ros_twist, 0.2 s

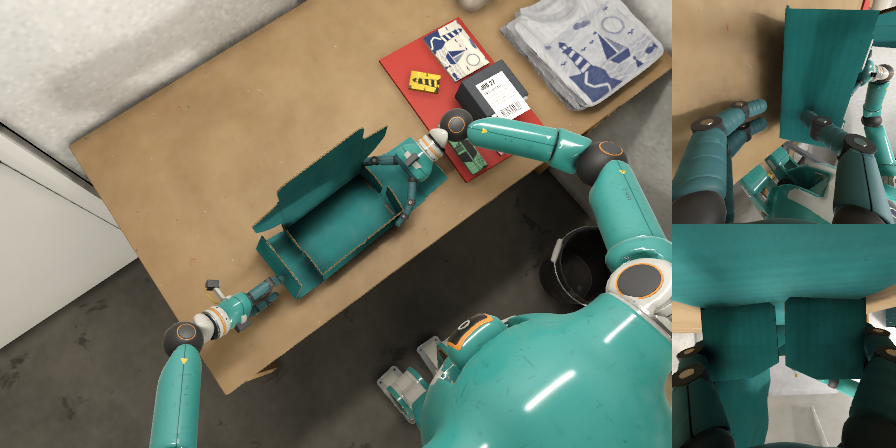R 506 -86 42, 1 90 -44, -100 1 0, 126, tips 0 -85 138, 12 81 141, -12 84 138. L 475 224 56, 2 -80 -60, 2 -60 80, 37, tips 0 27 145, 12 -27 147, -12 -27 146. Base. Camera 289 199 1112, 20 -15 -97, -61 -79 0

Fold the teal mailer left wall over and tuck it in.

right_twist: {linear: {x: 0.000, y: 0.000, z: 0.000}, angular: {x: 0.00, y: 0.00, z: 0.00}}
right_gripper: {position: 0.126}
right_thumb: {thumb_x: 0.000, thumb_y: 0.000, thumb_z: 0.000}
right_index: {index_x: 0.000, index_y: 0.000, index_z: 0.000}
right_middle: {middle_x: 0.000, middle_y: 0.000, middle_z: 0.000}
left_twist: {linear: {x: 0.005, y: -0.117, z: -0.019}, angular: {x: -0.28, y: -0.01, z: 0.00}}
left_gripper: {position: 0.038}
left_thumb: {thumb_x: 0.000, thumb_y: 0.000, thumb_z: 0.000}
left_index: {index_x: 0.000, index_y: 0.000, index_z: 0.000}
left_middle: {middle_x: 0.000, middle_y: 0.000, middle_z: 0.000}
cmd_vel: {linear: {x: 0.000, y: 0.000}, angular: {z: 0.00}}
